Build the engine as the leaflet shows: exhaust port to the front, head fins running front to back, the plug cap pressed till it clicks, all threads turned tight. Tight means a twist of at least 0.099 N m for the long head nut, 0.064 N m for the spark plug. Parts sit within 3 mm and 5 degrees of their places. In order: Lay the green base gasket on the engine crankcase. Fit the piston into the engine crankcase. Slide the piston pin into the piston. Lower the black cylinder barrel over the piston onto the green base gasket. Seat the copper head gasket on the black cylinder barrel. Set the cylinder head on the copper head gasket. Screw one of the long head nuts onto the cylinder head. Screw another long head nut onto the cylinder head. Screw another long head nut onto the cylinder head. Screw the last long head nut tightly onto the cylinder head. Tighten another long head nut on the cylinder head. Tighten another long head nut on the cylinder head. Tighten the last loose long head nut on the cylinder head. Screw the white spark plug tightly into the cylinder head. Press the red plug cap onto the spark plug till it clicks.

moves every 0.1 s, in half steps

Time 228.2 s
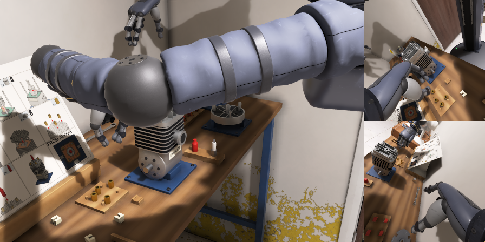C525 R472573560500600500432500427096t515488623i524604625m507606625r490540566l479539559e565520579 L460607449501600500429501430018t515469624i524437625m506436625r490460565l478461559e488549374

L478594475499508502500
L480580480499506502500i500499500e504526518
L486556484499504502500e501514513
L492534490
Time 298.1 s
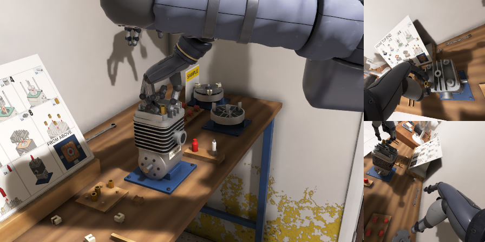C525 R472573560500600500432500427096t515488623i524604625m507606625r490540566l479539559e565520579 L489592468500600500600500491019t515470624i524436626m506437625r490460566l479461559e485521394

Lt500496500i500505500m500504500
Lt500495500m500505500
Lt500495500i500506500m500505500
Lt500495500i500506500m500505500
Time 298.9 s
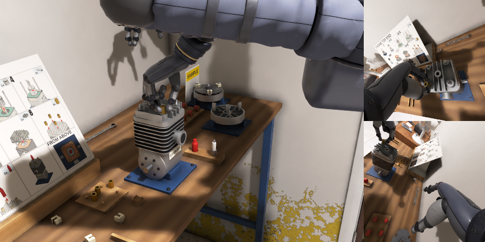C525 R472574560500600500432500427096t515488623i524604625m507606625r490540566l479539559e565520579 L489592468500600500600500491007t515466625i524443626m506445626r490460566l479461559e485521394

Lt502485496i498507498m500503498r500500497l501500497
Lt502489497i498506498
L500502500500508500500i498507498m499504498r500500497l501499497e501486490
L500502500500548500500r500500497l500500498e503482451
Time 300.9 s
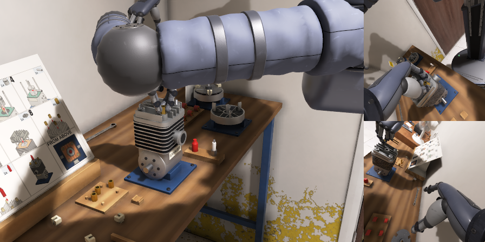C525 R472573560500600500432500427096t515488623i524604625m507606625r490540566l479539559e565521579 L489593468500600500420500440003t516463624i525444626m505445624r490458556l478458551e486539378

L502502501500616500500
L502502501499616502500t498489497r500499500e494482608
L502502499499616502500
L502502499499616502500e507474599
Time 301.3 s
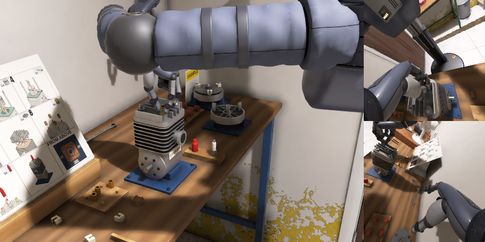C525 R472574560500600500432500427096t515488623i524604625m507606625r490540566l479539559e565520579 L489593468500600501402500522003t515463625i524445626m505446624r490457556l478458551e485539400

L502502499498616501500e511454590
L501502498499606502500e513434574
L501500498499564502500
L501500498498522501500
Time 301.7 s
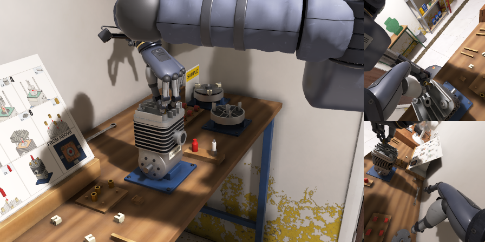C525 R472574560500600500432500427096t515488623i524604625m507606625r490540566l479539559e565520579 L489593469500600501432500573003t515463625i524445626m505446624r490457556l478458551e487531414

Lt498488495m501502499
hold
hold
hold
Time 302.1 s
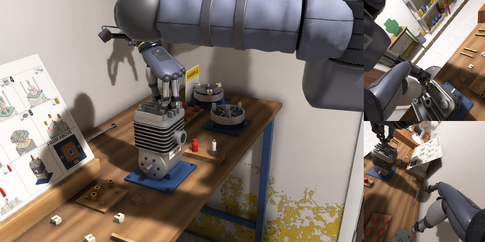C525 R472573560500600500432500427096t515488623i524604625m507606625r490540566l479539559e565520579 L489593469501600500432500573003t515463624i525445626m506446624r490457556l478458551e487531415

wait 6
Lt497488496
hold
hold
hold
Lt498494498i499504499m500501500
Lt501500500i500501500m500501500
Lt500502500i500499500m500498500
Lt500503500i500497500m500497500
Lt500503500i500496500m500495500
Lt500506500i500491500m500492500r500501502l500501501
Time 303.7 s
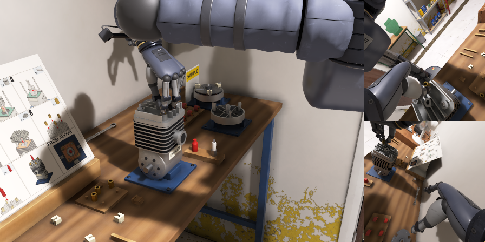C525 R472573560500600500432500427096t515488623i524604625m507606625r490540566l479539559e565520579 L489592468500600500432500573010t515467624i525441626m506443624r490457556l478458551e487531415

Lt500504500i499493500m500491501r500500504l501503503
Lr500501504l500501504
Lm500498501r500503504l500501503
Lr500502504l500499504
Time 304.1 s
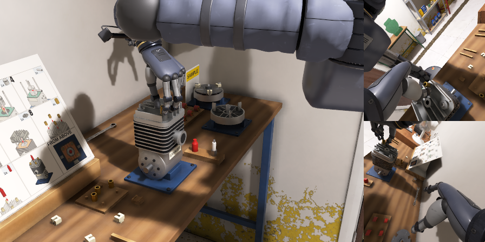C525 R472573560500600500432500427096t515488623i524604625m507606625r490540566l479539559e565520579 L489592468500600500432500573021t515471624i524435626m506434625r490459561l478460555e487531415

L500500500r500501505l501501504
L500496500l501501504
L500486500500498500500
L499476498500496500500
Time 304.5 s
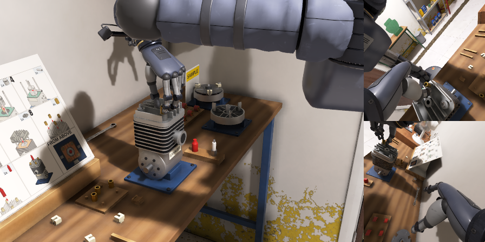C525 R472573560500600500432500427096t515488623i524604625m507606625r490540566l479539559e565520579 L489591468500600500432500573021t515471624i524435626m506435626r490460566l479461559e487530415

L493468496502486501500
L485466496502470501500e496474482
L473472493500454500500e496478478
L463482490500438500500e492492467
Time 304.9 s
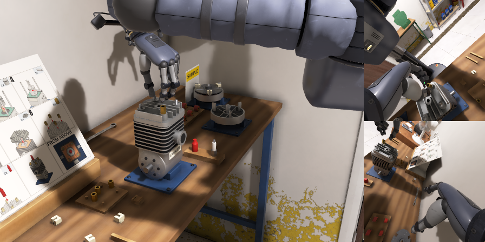C525 R472573560500600500432500427096t515488623i524604625m507606625r490540566l479539559e565520579 L486584467500600500418500557021t515471624i524435626m506435626r490460566l479461559e486526411

L459490491500426500500e493498457
L456498488500420500500e493498448
L456502488500418500500
L455506490500418500500
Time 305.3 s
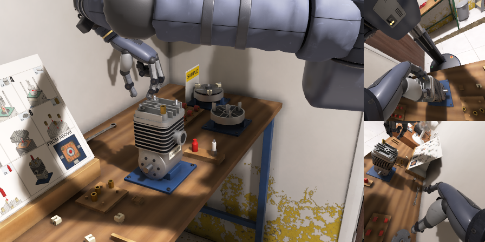C525 R472573560500600500432500427096t515488623i524604625m507606625r490540566l479539559e565520579 L476582465500600500400500503021t515471624i524435626m506435626r490460566l479461559e485527400

L456512488500418500500e499502435
L456518488502418501500e499500435
L457530489502422501500e503504435
L459548489500428500500
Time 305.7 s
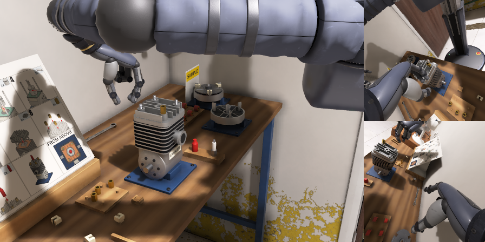C525 R472573560500600500432500427096t515488623i524604625m507606625r490540566l479539559e565520579 L467586463500600500417500445021t515471624i524435626m506435626r490460566l479461559e484529387

L465566491500434500500
L469582494500442500500
L473596493499452502500e505532474
L479602494501458502500e505532481
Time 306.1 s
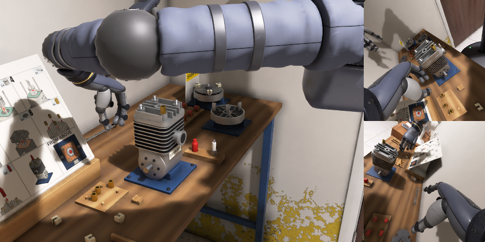C525 R472573560500600500432500427096t515488623i524604625m507606625r490540566l479539559e565520579 L459603461500600499448499414021t515471624i524435626m506435626r490460566l479461559e485536380

L482596497501464502500
L485586496500470500500
L486566496500478500500
L492544498501486502500
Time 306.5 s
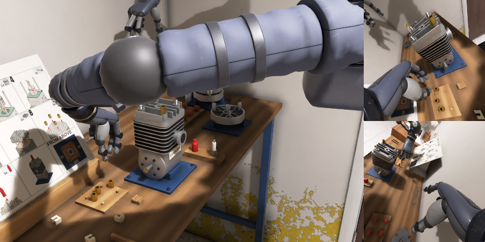C525 R472573560500600500432500427096t515488623i524604625m507606625r490540566l479539559e565520579 L456621460501600499469500405021t515471624i524435626m506435626r490460566l479461559e486544379

L496524499501492502500
hold
hold
hold
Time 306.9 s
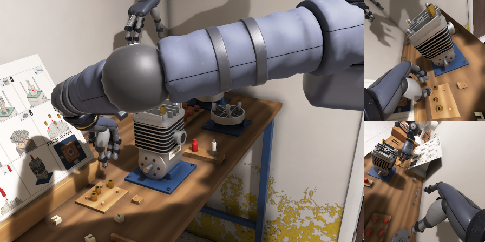C525 R472573560500600500432500427096t515488623i524604625m507606625r490540566l479539559e565520579 L455623460500600500473500404021t515471624i524435626m506435626r490460566l479461559e487546378

L500502500
hold
L499502502
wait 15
L500508500
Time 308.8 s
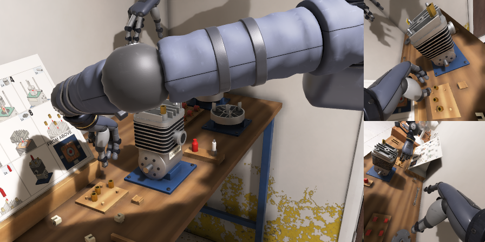C525 R472573560500600500432500427096t515488623i524604625m507606625r490540566l479539559e565520579 L455623461500600500473500404021t515471624i524435626m506435626r490460566l479461559e487546378

L500514500
L500524500
L500532500e500508506
L501542498498498499500e499512512
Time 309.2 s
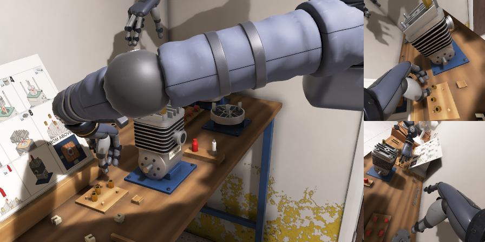C525 R472574560500600500432500427096t515488623i524604625m507606625r490540566l479539559e565520579 L455629461500600500473500404021t515471624i524435626m506435626r490460566l479461559e487549380

L500544500e501518513
L500542500e504520509
L501536498e502518509
L500528500
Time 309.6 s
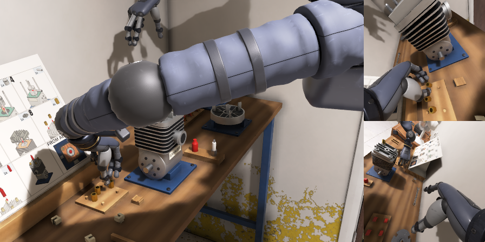C525 R472573560500600500432500427096t515488623i524604625m507606625r490540566l479539559e565520579 L455637460500600499474499404021t515471624i524435626m506435626r490460566l479461559e488553382

L500522500
L500514500
L500510500
hold
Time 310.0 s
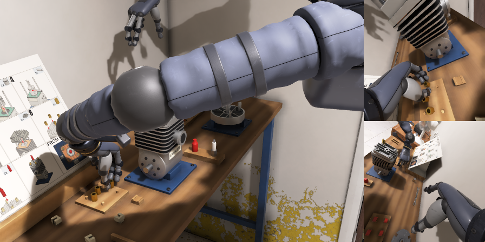C525 R472573560500600500432500427096t515488623i524604625m507606625r490540566l479539559e565520579 L455640461500600499474499404021t515471624i524435626m506435626r490460566l479461559e488556383

L498504499
hold
L500502500
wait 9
Lt500496500i500506500m500505500
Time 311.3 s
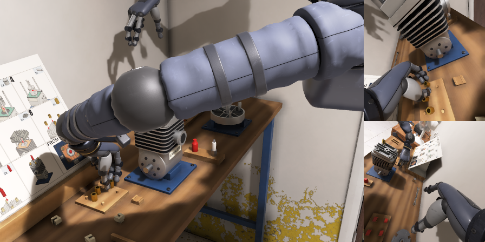C525 R472573560500600500432500427096t515488623i524604625m507606625r490540566l479539559e565520579 L455640460500600499474499404021t515471624i524435626m506435626r490460566l479461559e488556383

Lt500495500i500507500m500506500
Li500507499m500506499
Lt500496500i500508499m500506499
Lt500496500m500505500
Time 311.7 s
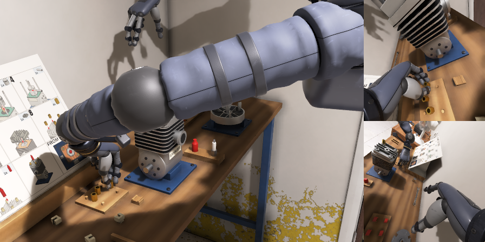C525 R472573560500600500432500427096t515488623i524604625m507606625r490540566l479539559e565520579 L455640460500600499474499404009t515466624i524443625m506442625r490460566l479461559e488556383

Lt499500500i500505500m500504500
Lt500497499i499501500m500500499
Lt501492497i499502498m500501498r500500498l500500498
Lt501489497m500502498r500500497
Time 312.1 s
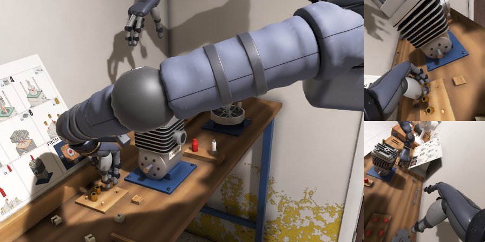C525 R472573560500600500432500427096t515488623i524604625m507606625r490540566l479539559e565520579 L455640460500600499474499404006t515466624i524445626m506443625r490460565l479461559e488556383

Li499504498m500504498l501500497
Lt501493498r500500497
Lr500500497l501499497
Li498505499r500500497
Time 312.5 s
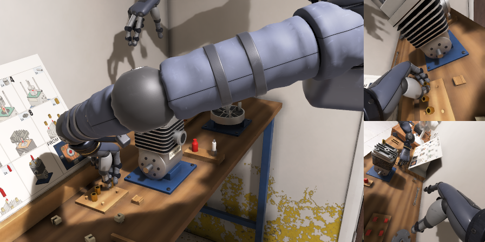C525 R472573560500600500432500427096t515488623i524604625m507606625r490540566l479539559e565520579 L455640460500600499474499404005t516464624i524445625m506443625r490460561l479461556e488556383

hold
Lt500493498m500504499r500500497l500500498
L500500500
L500496500
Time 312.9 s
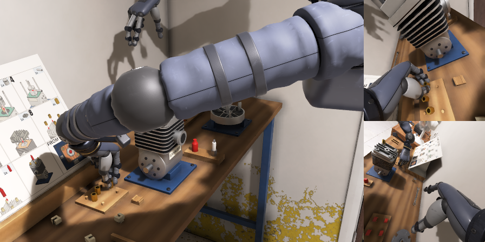C525 R472573560500600500432500427096t515488623i524604625m507606625r490540566l479539559e565520579 L455639461500600499474499404005t515464624i523445626m506444625r491460558l479460553e488556383

L500488500r499499498l500499499
L501478498
L502460501500496500500
L503442503500490500500r500498499l500499499e492448477
